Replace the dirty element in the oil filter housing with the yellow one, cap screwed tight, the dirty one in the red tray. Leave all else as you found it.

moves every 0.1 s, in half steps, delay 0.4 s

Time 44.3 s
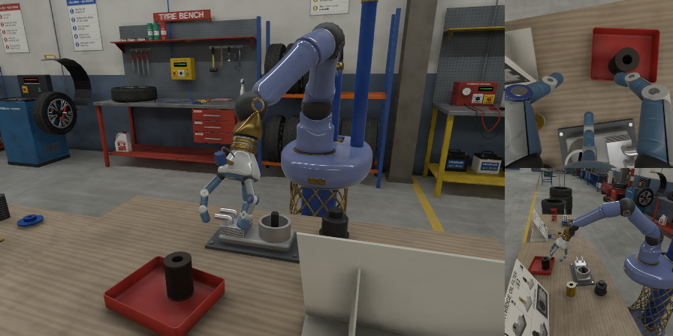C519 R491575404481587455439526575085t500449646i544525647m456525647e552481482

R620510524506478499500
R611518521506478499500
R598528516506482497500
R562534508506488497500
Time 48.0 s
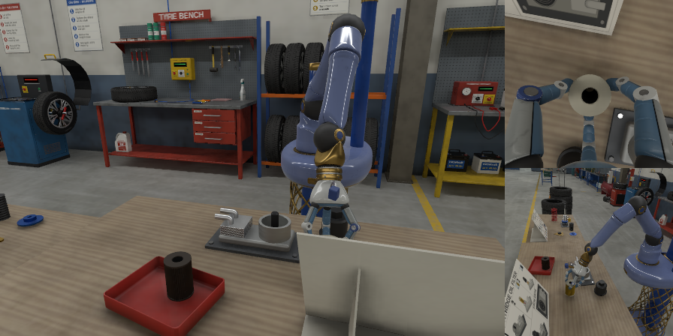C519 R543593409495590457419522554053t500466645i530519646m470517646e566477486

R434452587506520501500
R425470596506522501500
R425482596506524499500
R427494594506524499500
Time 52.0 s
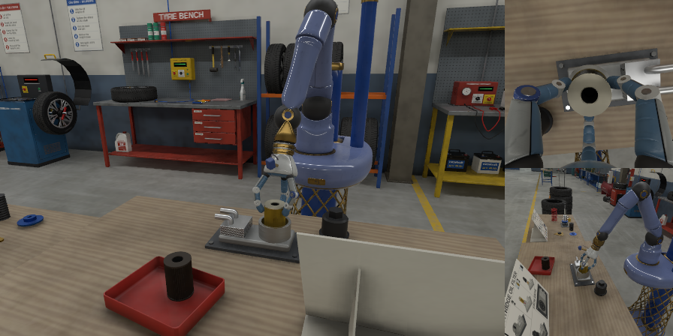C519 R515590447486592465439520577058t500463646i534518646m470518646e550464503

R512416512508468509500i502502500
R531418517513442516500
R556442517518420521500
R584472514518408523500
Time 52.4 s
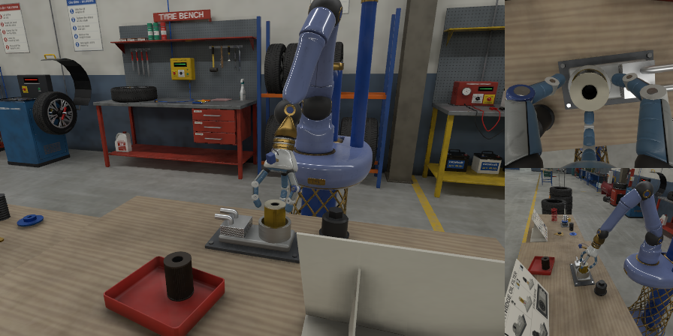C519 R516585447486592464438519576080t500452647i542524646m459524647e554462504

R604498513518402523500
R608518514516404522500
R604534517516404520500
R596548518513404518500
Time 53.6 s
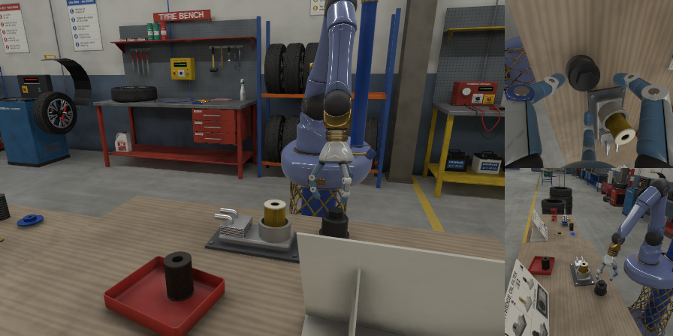C519 R558584456499597476427483434082t500451647i543525646m457525647e567456516

hold
R499508496507484503500t500498500i501501500m498501500
R500520490517468505500
R499540482526446508500
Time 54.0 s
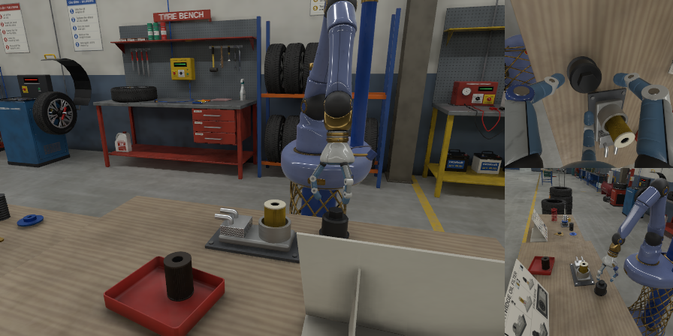C519 R558585456499597476427483434082t500451647i543525646m457525647e567457515

R499554482530430507500e505546420
R500562490525426506500
R501560496516438501500
R500546500508462499500
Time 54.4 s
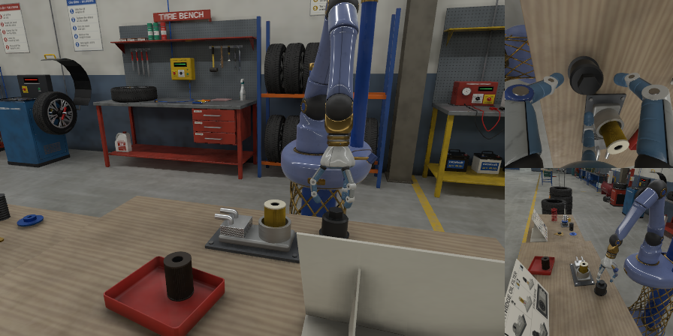C519 R558588455500599484439487422085t500450647i543525646m456525647e567458511

R498532500502484500500
R500516502
hold
hold
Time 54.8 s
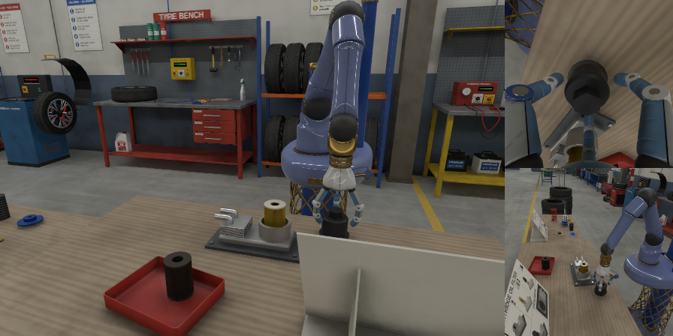C519 R558600454500600500482500402085t500449647i544525646m456525647e567468496

hold
R500500500t500506500i495497500m505497500
Rt500511500i490494500m510494500
R498502500t500512500i490494500m510494500
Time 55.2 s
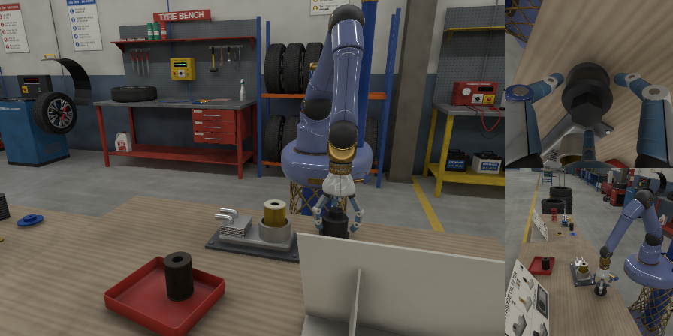C519 R558603454499600500486500401085t500449647i544525646m456525647e566471493

Rt500503500i496497500m504498500
R500500500t500513497i484491496m516491496
Rt500524492i471483488m530482488
Rt500531488i464479482m537478481
Rt500528490i467481484m535479483
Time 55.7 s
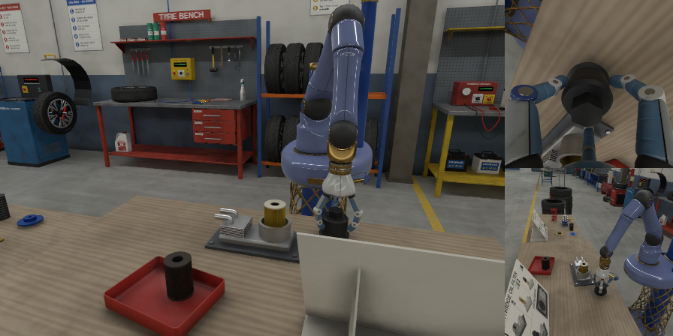C519 R558603454499600500486500401068t500458647i536521646m463521647e566471493

R500498500t500525492i469483486m532481486
R500492500500498500500t500523492i471484487m530481487
R500472500500492500500t500522493i472484488m529482488
R500444500500480500500i473485489m528483489
R500408500500454500500t500521494i474485489m527483489
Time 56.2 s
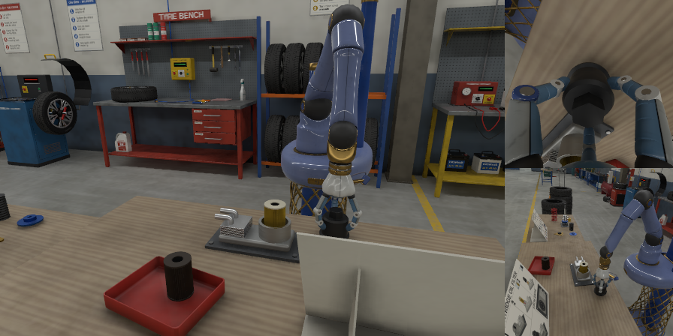C519 R558603454499600500486500401062t500461646i533519646m465521646e566471492

R500382498500426498500
R489374496500408498500
R472382493500400500500
R439408486502396500500
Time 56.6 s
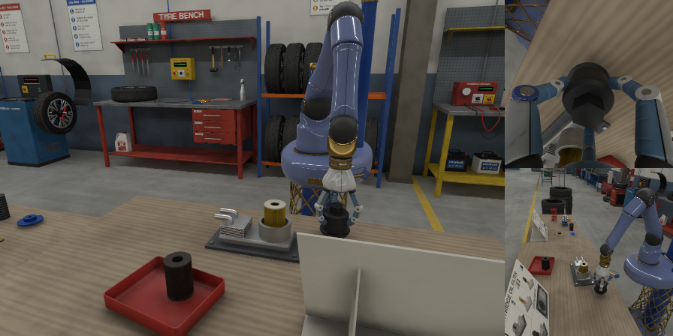C519 R558598454499600500492500400063t500461646i533519646m465520646e566467497

R408440481502396500500t500521494i475486490
R382470476500400498500e460506491
R372488475500404498500
R370496476500408500500
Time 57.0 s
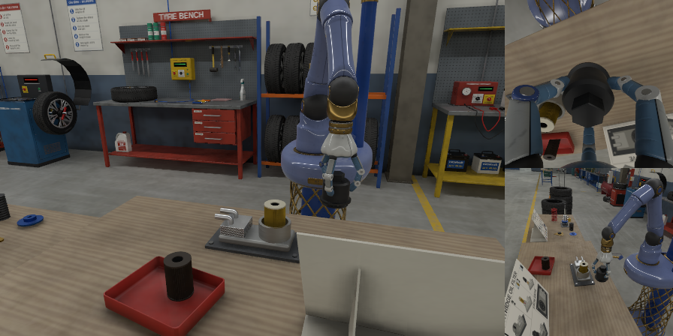C519 R555573453500600499551499414063t500460646i533519646m465520646e560457514

R381502478498418500500
R414514484498442500500
R454524494498468502500
R485520496498488502500
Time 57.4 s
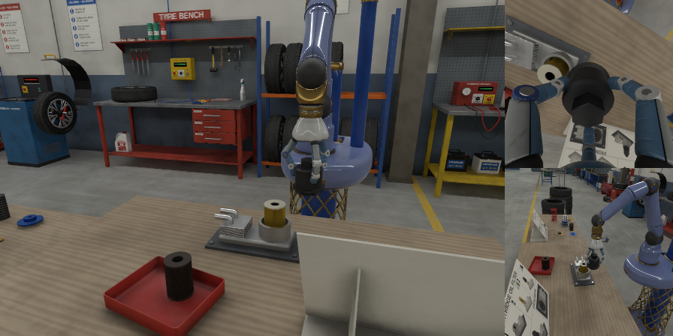C519 R533565449501600500595499470063t500460646i533519646m465520646e551458513

R498508498
hold
hold
hold
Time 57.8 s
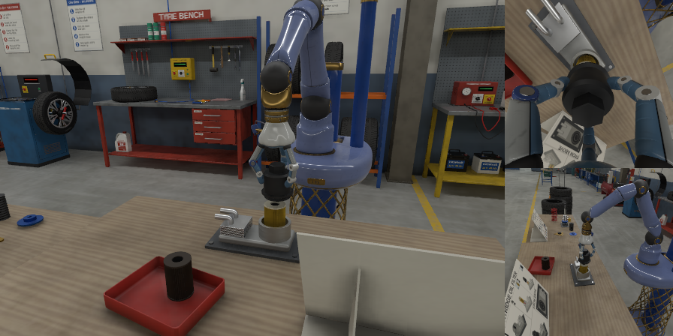C519 R515567446501600500599499513063t500460646i533519646m465520646e541462508

R500514502
R501530504
R501542504m526483490
R500544502
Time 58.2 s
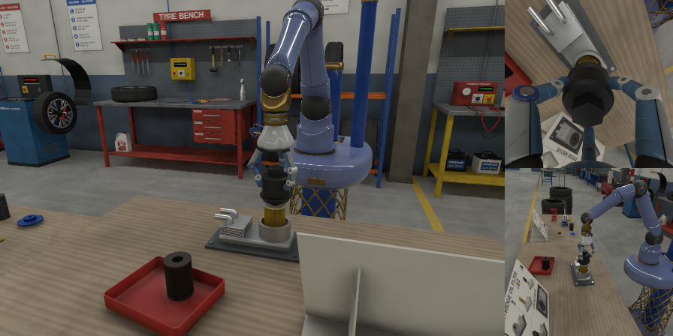C519 R514569445500600500599500514063t500460646i533519646m465520646e541462507

R500544500
R500542502
R500534502
R500524502
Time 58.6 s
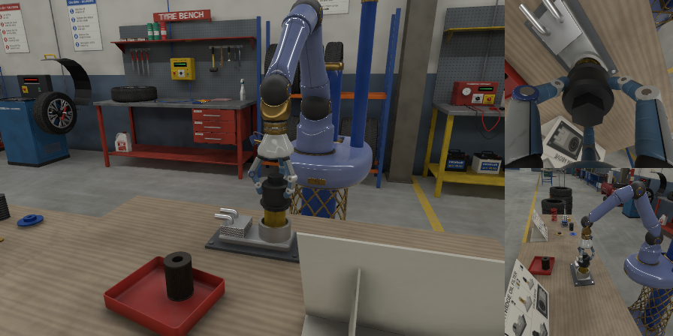C519 R514575446500600500599500514063t500460646i533519646m465520646e540464505

R500516500
R500512500
hold
R500504500
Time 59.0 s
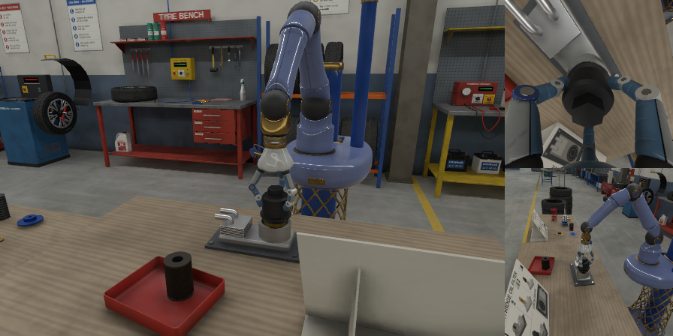C519 R514584446500600500599500514063t500460646i533519646m465520646e538468501

hold
hold
R500504498500514502500
R500504498500536502500
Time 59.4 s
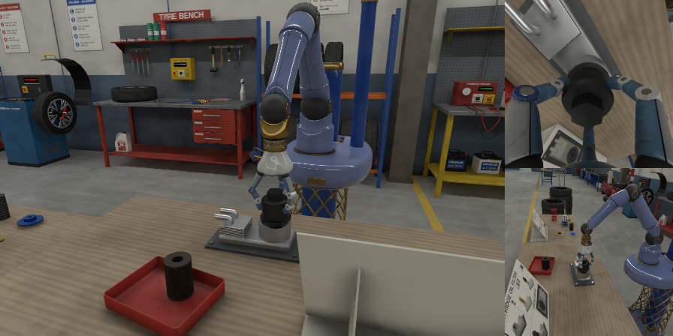C519 R514585446501600499599499514063t500460646i533519646m465520646e537468500

R499504496500572502500
R499504496502602502500
R499504496502620502500i473487489m526482489e539506479
R499502496500622502500
R499502496500624502500
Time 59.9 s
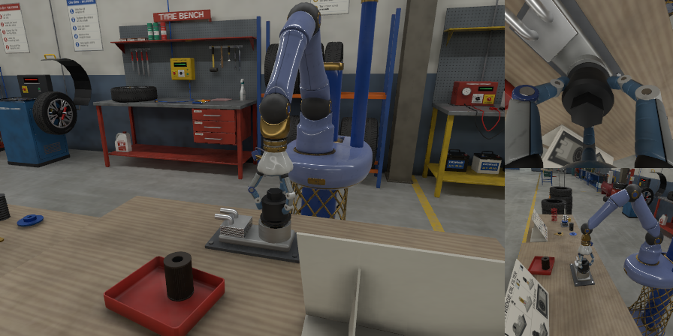C519 R514585446500600499600500497063t500460646i534519646m465520646e539468499

R499502496500622500500
R498502498500620500500
R498502498500622500500
R498502498500622500500
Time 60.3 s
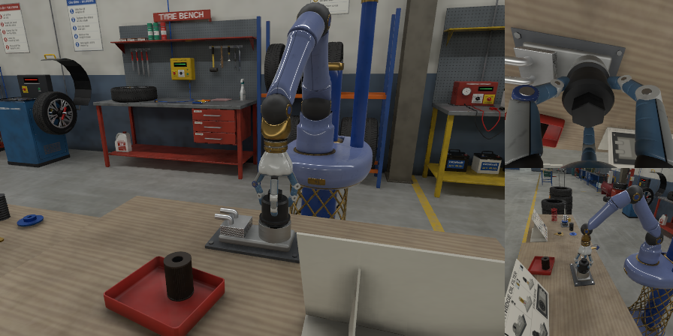C519 R514585446499600500564500423063t500460646i534519646m465520646e547469496

R498502498500622502500e539514479
R498502498500622502500
R498502498500624502500
R498500500498624500500t500523493m527482489
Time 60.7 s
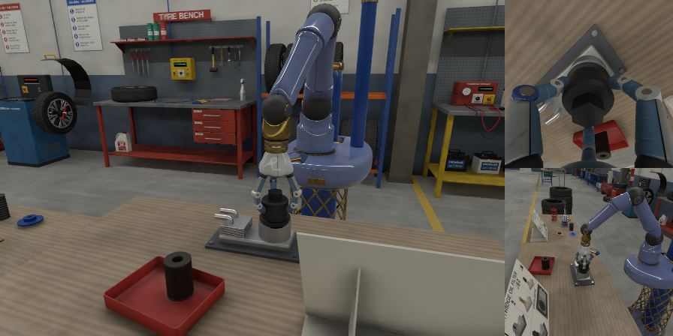C519 R514586445500600500482500402063t500460646i533519646m465520646e553471493

R498500500498622502500e539520481
R500500500500622502500
R500500498500620502500
R500500500500620500500
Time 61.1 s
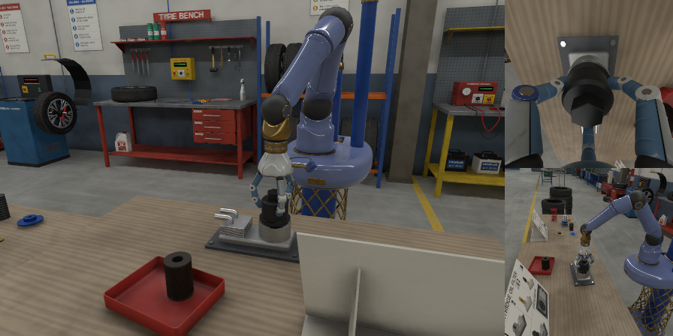C519 R514586445500600501413500450063t500460646i533519646m465519646e560474489

R500500500498620502500
R500500498500620502500e539530481
R500500498500620502500
R500500498500620500500
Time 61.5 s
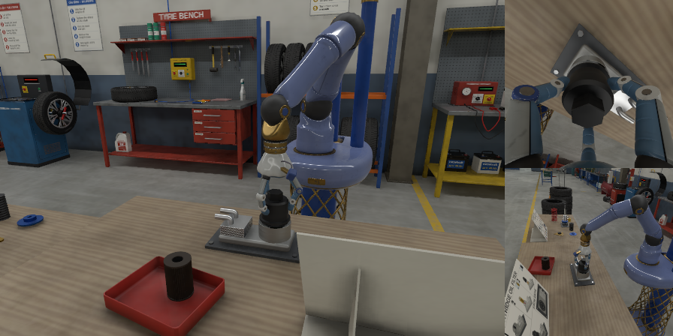C519 R514586445500600501407500536063t500460646i532520646m464519646e567478485

R502500498498614500500t500520494i475484490m528483489
R502500498500574502500
R501500496500528502500
hold
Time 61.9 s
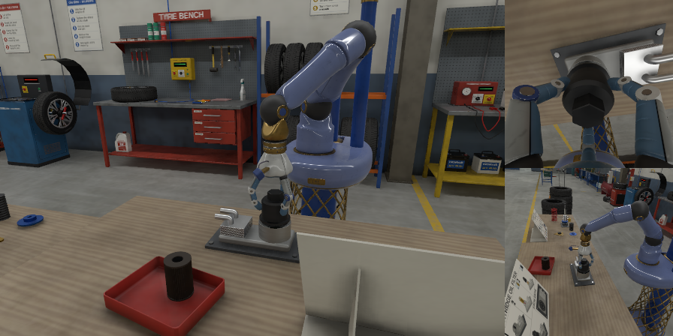C519 R514586446501600500457500590063t500461646i532520646m464520646e573483482

hold
R500500500500500500500
hold
hold
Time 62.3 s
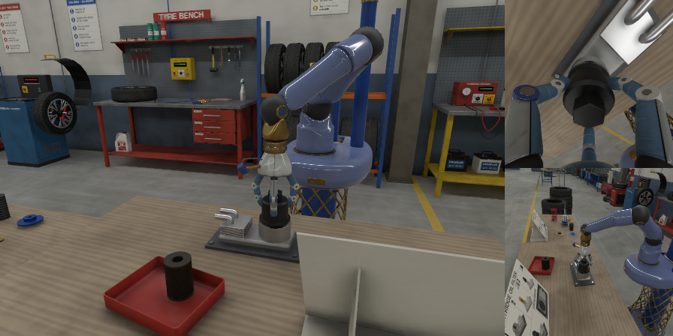C519 R514586446500600500510500599063t500462646i533520646m465521646e577486480

hold
R500498500500500500500
hold
hold
hold
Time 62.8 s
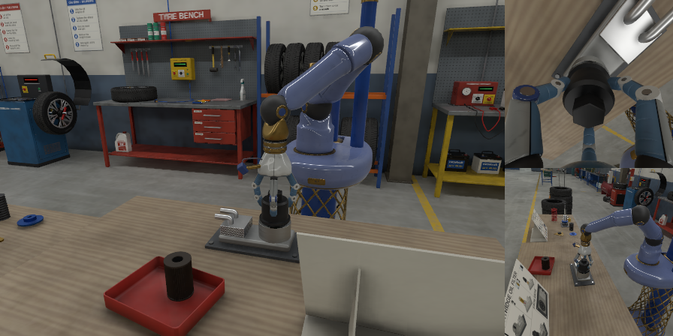C519 R514586446501600500511500599063t500461646i533520646m465521646e577486481

R500500498500496500500t500514497i482490494m519487494
R501500496500492500500t500504499i494497499m506496499
R502500498500492500500t500499500i501500500m500501500
R502500498500492500500t500498500i501500500m499501500
R502500498500486500500t500498500i501500500m499500500
R500500500500472500500t500497500i501500500m498500500
R500500500500436500500t500495500i505501500m496502500
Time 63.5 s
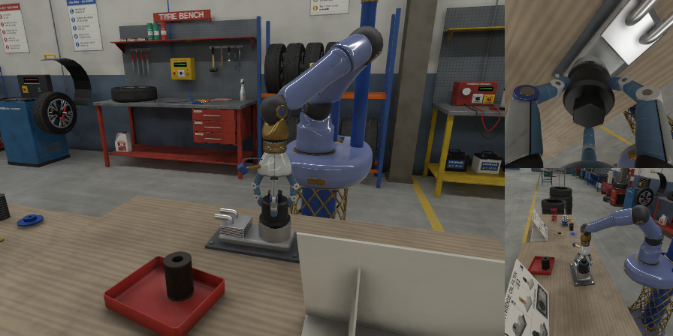C519 R514586446501600500508500600065t500461646i534521646m464521646e576486481

R500500502500402500500t500495500i506501500m495503500
R500500502500384500500i504501500m498502500
R498500502500378500500m500500501e470476515
R500500500500378500500m501499500
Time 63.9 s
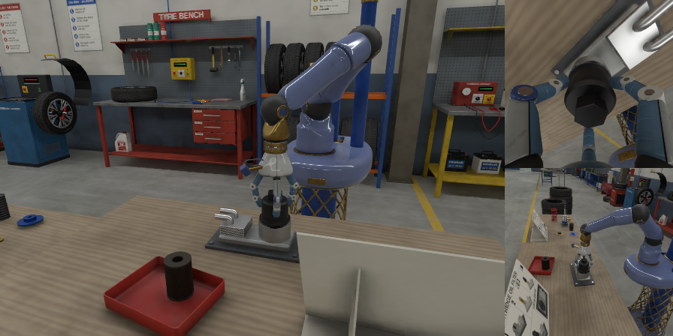C519 R514586445500600500491500600070t500458646i536523646m461522646e576485481

R502500500502380500500t500499501
R500498500502378498500
R500498500500380498500
R500498500500380498500
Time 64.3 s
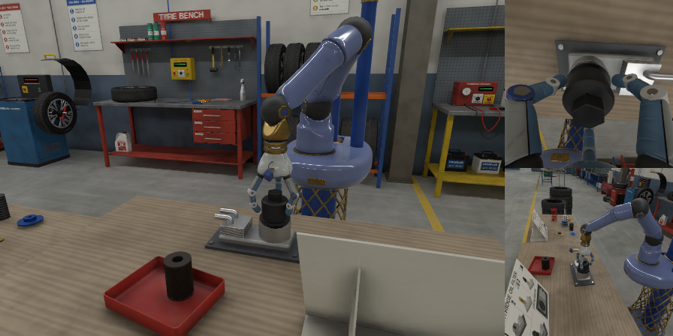C519 R514586445500600500414500551077t500454646i540524646m459524647e568479485

R500500502500380500500
R500500500500380500500e470486515
R500500500500380498500
R500498500500380498500
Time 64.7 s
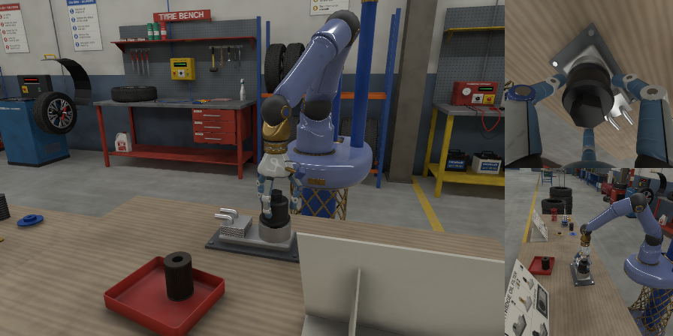C519 R514586445500600500406500467078t500453647i540524646m460523646e560474489

R500498502500380498500
R500498502500380498500
R500500500500378500500e471494511
R500500498500378500500
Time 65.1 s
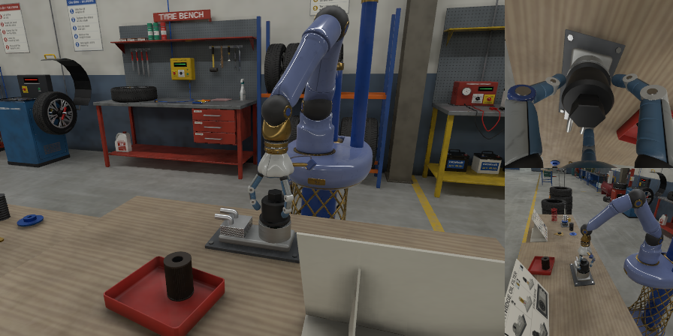C519 R514586445499600500465500406078t500453647i540524646m460523646e553471492

R502500500500380498500
R500498502500380498500
R500498502500380498500
R500500500498380498500
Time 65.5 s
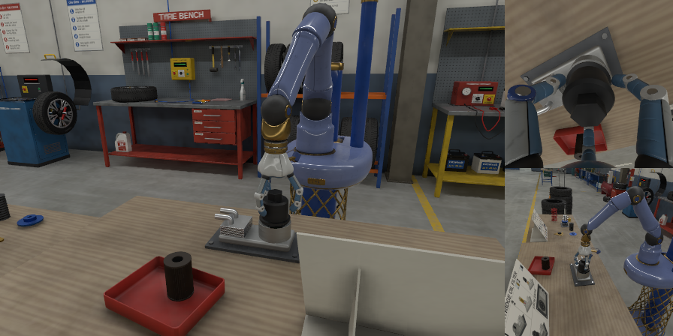C519 R514586445499600500550500413078t500453647i540524646m460523646e547469495

R500500500498386498500e476500512
R500500500498428500500
R502498500500474500500
R500498500500496500500
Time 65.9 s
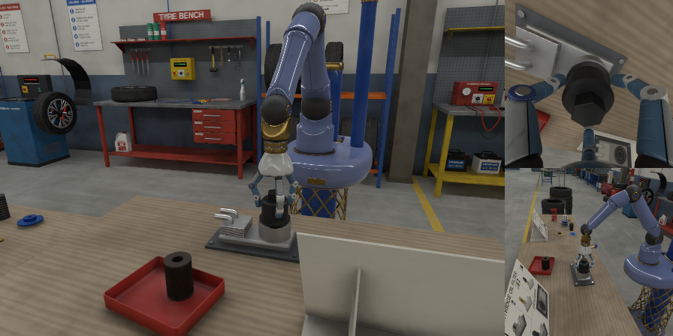C519 R514586445500600500598500482078t500453647i540524646m460523646e539468499

R500500500
Rt500503500i498498500m502499500
R500500500500502500500t500505500i496497500m504498500
R500500500500506500500t500505500m504498500
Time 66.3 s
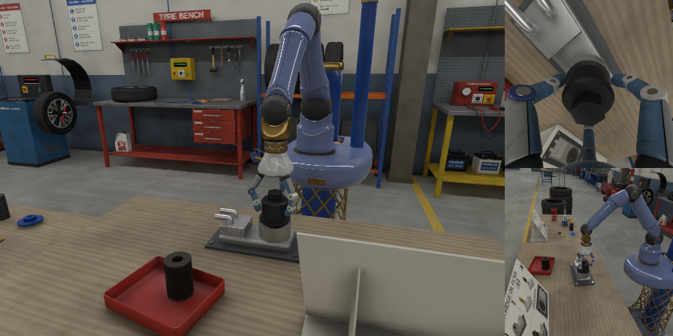C519 R514586445500600500599500515078t500453647i540524646m460523646e538469500

R500500500500506500500t500505500i496498500m504498500
R500500500500508500500t500501500i499500500m501500500
R500500500500514500500t500509498i490494498m510494498
R500500502500528500500t500519495i477487493m522487493
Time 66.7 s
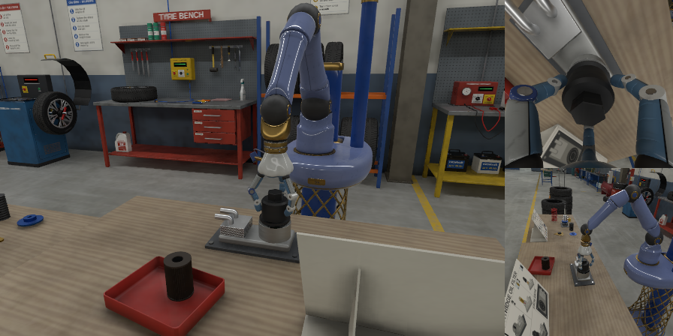C519 R514586445500600499599500513071t500457647i537521646m462522646e538469500

R500500502502564500500t500527491i469482487m530483487
R500498500502598500500t500523493i473485490m525485490
R500498500502618502500t500520495i478487492m522488492
R502498500500620502500t500517496i480489494m518489494
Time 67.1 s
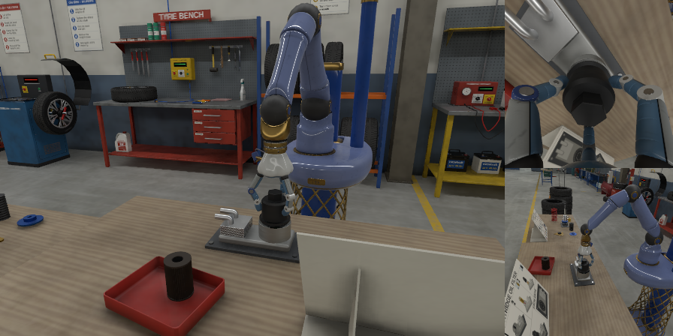C519 R514586445500600499600500505065t500458647i535520646m466520646e538469499

R502498500500620502500t500515496i482490494m517490495
R500498500502620502500t500514497i484491496m515491496
R500498500502620502500i485491496m515492496
R500498500500622502500t500513497m514492496e539508481
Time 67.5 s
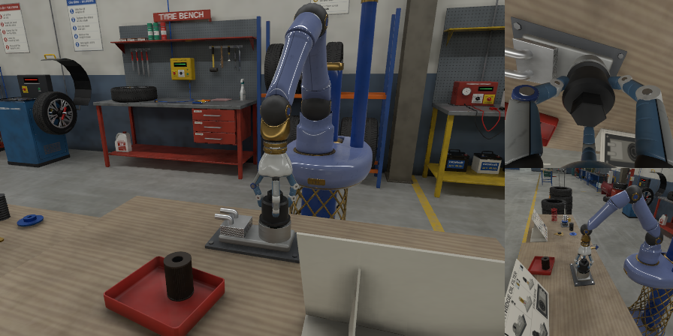C519 R514586445500600500579500439063t500459646i534520646m467519646e542469497

R502498500500622500500i486492496
R502498500500620500500m513492496
R502498500500620502500
R502498500502620502500
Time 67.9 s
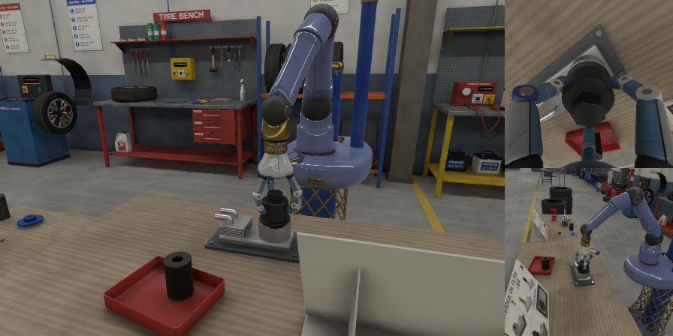C519 R514586445499600500504500400064t500459646i534519646m466519646e549470494

R502498500500622500500
R500498498500620500500e539520481
R500498498500622500500t500512497i488491496
R502498498500622502500
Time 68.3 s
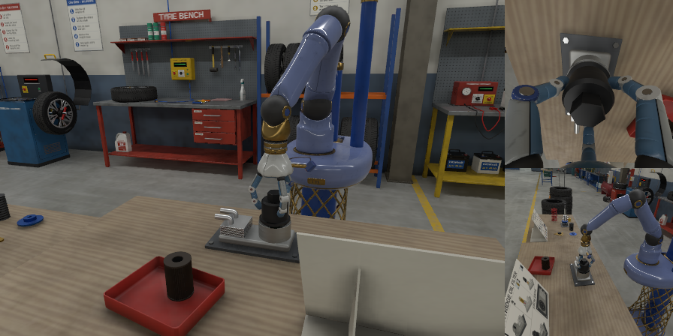C519 R514586446499600500426500433064t500459646i534520646m466519646e556472491

R500498498500622500500
R500496498500620500500
R500496498500620500500e535528482
R500498498500620500500
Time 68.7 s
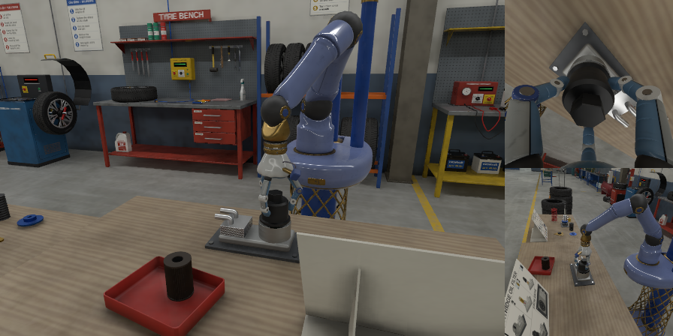C519 R514587446500600500401500514064t500459646i533520646m465519646e564476487

R499498496500622502500i488489496m515491496
R499496496498612502500
R498496498498572500500
R498496498
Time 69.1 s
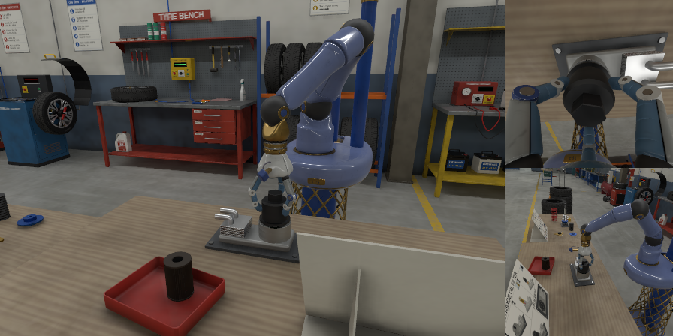C519 R515587446501600500457500590064t500460646i534521646m466521646e573483482

R498496498500504500500t500509498i486490496m512490496
hold
hold
R500500500500500500500m512490497
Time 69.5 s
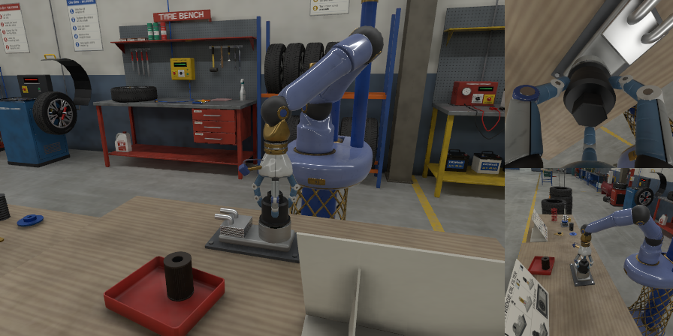C519 R515587446501600500510500600064t500461646i535520646m466522646e576486481

hold
hold
hold
R500500500500500500500
hold
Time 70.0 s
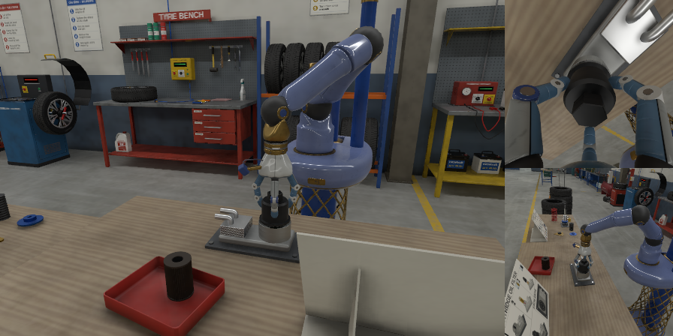C519 R515587446500600500510500599064t500460646i535521646m466521646e577486481

Ri486491496m511490497
hold
Rt500509498i487492497
R500498498500496500500t500504499i494496499m505495499
R498496498500494500500t500499500i500499500m500501500
R498496498500492500500i501500500m499501500
R498498498498490500500t500498500i502500500m499501500
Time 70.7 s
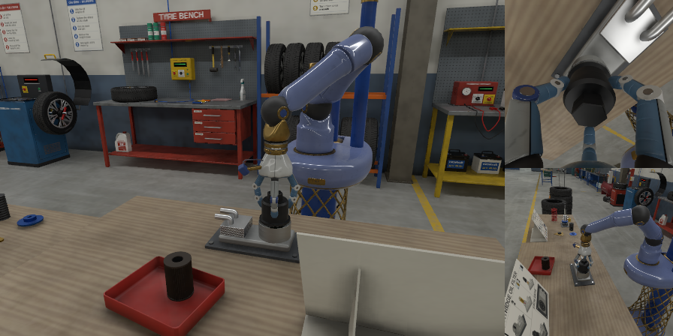C519 R515587446500600500511500599064t500460646i535520646m466521646e577486481

R500498500500486500500t500498500i502500500m499500500
R500500502500480500500t500496500i503501500m498501500
R500500500500452500500t500495500i504502500m496502500
R498500500500414500500m496501500
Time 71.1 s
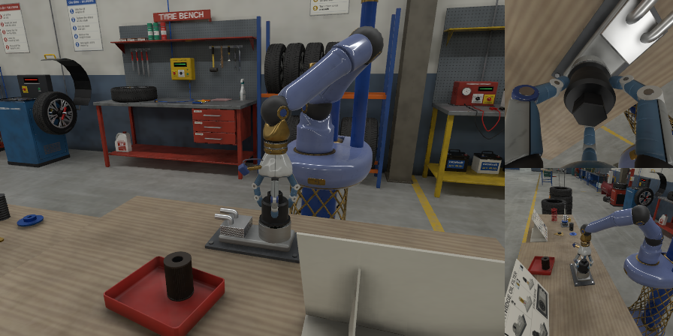C519 R515586445500600500508500600068t500459646i536522646m464522646e576486481

R498500500502386500500i502501500
R500500502502380500500e470476515
R502500502500380498500
R502500502500378498500
